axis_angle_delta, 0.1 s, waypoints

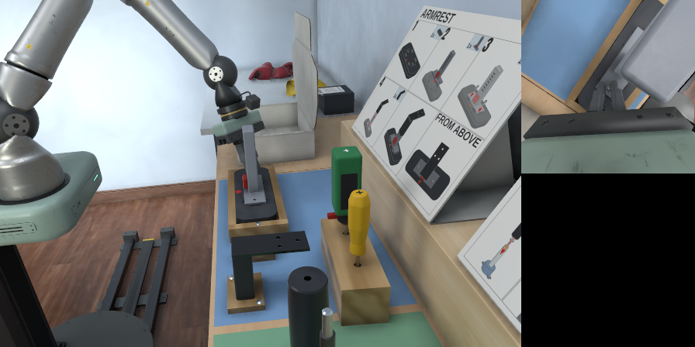R 550 -6 78, 23 -24 -94, -76 -64 -2, 9. Camera 534 -879 485, 4 90 -44, 99 -8 -7

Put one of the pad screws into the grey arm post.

position: 0.0 0.1 -0.2; rotation: -0.90 0.43 0.12 1.0; gripper: 0.0
